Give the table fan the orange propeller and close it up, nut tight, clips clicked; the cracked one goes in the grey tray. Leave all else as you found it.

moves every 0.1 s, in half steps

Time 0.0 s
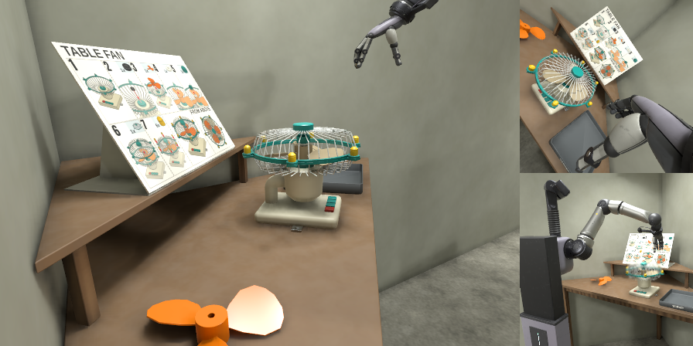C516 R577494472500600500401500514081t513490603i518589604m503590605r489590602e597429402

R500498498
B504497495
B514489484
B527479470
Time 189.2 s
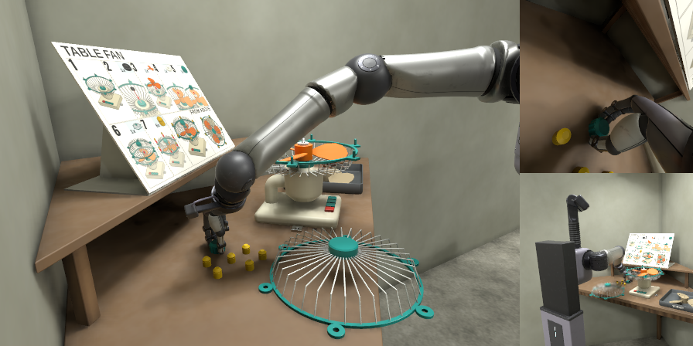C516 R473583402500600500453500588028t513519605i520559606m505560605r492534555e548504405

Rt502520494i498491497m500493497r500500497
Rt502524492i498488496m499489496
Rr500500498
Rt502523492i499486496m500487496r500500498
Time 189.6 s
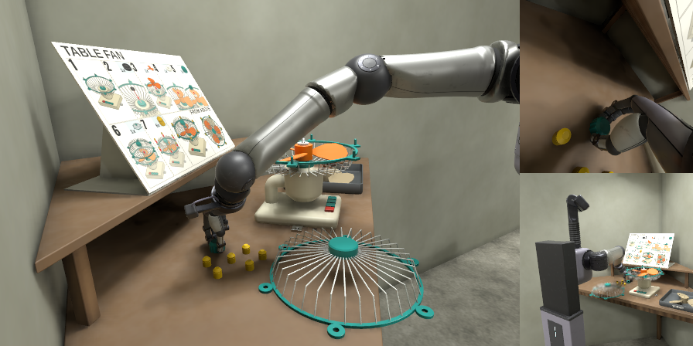C516 R473583402500600500453500588024t513522604i520558605m504559605r492534552e548504405

Rr500500498
Rr500500498
Rr500500498
hold
Rr500500498
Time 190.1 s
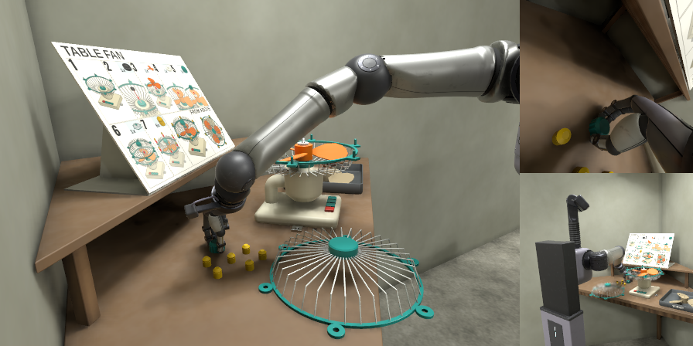C516 R473583402500600500453500588024t512521604i521557605m506558605r492534549e548504405

hold
hold
R502468500500494500500r500501499e503480520
R502438500500484500500
R505406503500472500500
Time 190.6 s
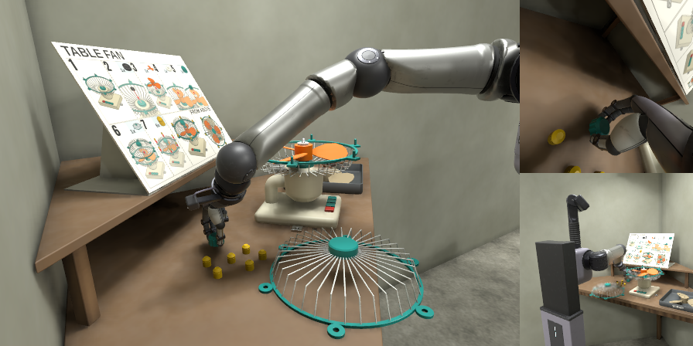C516 R473577402500600500449500586024t512522604i521557605m506558605r492535548e548501408

R509392505500462500500
R516386510500456500500t503524491m499488495r500501499
R520386513500452500500e547410568
R527388520500452498500e558418574
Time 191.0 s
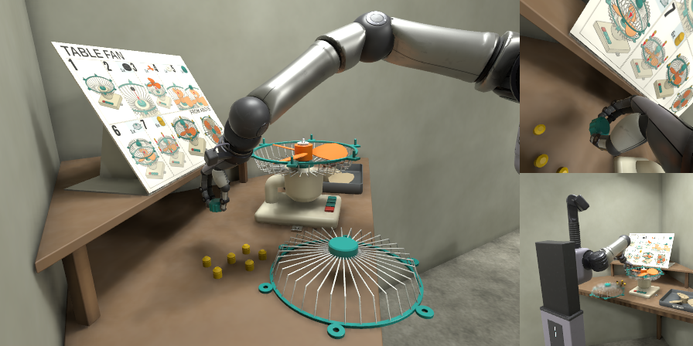C516 R476559404500600500429500570024t513522604i521557605m505558605r492536547e554485417

R534392525500452498500e564428577
R541396532500452498500e573434578
R548400535500452500500e579446581
R555406540498452500500
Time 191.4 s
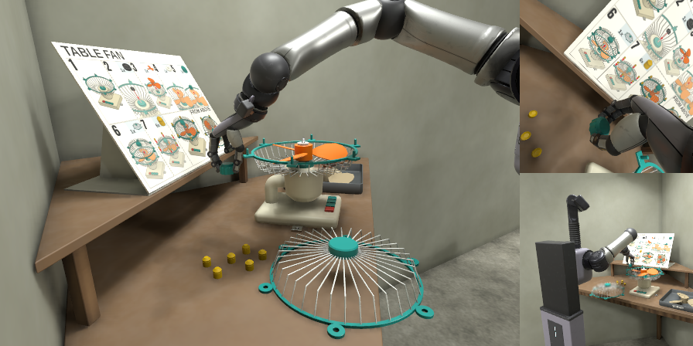C516 R482541410500600500412500547024t513522604i521557605m505558605r492536547e565473430

R560412546498452500500
R564420551500452498500
R569426554500452500500
R574434558500452500500
